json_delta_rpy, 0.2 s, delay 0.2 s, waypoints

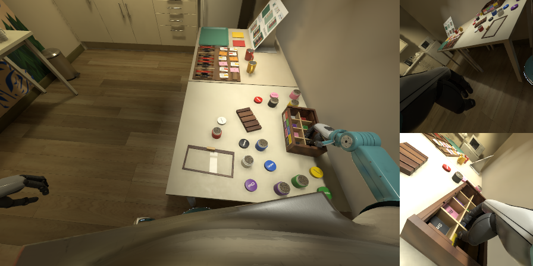R 381 -573 39, 6 -3 -100, 93 -35 6, 7, tips 15 35 125, 24 56 125, 7 56 126. L 285 480 141, 0 0 -100, -76 64 0, 12, tips 15 -33 124, 24 -60 125, 6 -61 125. Base. Head -9 57. Camera 130 -11 620, 53 -8 -84, -16 -99 0

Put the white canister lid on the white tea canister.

{"right": {"position": {"x": 0.5, "y": -0.1, "z": 0.6}, "grip": 0.14, "thumb": {"thumb_x": 0.1, "thumb_y": -2.0, "thumb_z": 0.0}, "index": {"index_x": 0.0, "index_y": 4.6, "index_z": 0.0}, "middle": {"middle_x": 0.0, "middle_y": 5.5, "middle_z": 0.0}}, "left": {"position": {"x": 0.0, "y": 0.3, "z": -0.3}, "thumb": {"thumb_x": 0.0, "thumb_y": 0.8, "thumb_z": 0.1}}}
